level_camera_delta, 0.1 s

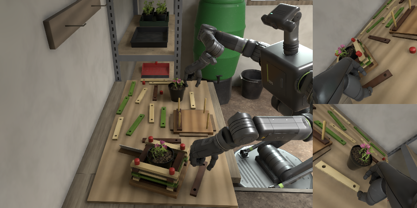R 176 639 1199, 1 100 0, -100 1 5, 21, tips 15 21 124, 15 72 125, 6 43 74, -10 40 66, -21 39 60. L 141 638 620, -1 100 0, 92 1 -39, 21, tips 15 -22 124, 15 -72 126, 6 -44 74, -10 -40 66, -21 -39 60. Base. Camera 709, -1 53 85, 100 2 0

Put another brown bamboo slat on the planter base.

R500500500500500500501t500500500i500500500m500500500r500500500l501500500 L500513501500500499497t500497499i500503499m500500501r500499500l501500500 B500500500
